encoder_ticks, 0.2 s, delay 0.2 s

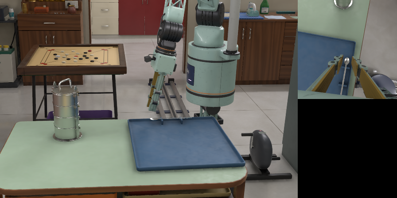R joints -54 44 114 -36 19 94, 514 561 102, 22 -2 -97, -9 -100 0, 39. Torso joints 163. Base. Camera 997 2350 785, -24 -91 -34, -97 25 1
1432,2544,3349,1633,2261,3115,39,163,0,0,2048

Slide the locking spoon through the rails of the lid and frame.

1421,2547,3357,1613,2260,3169,39,163,0,0,2048
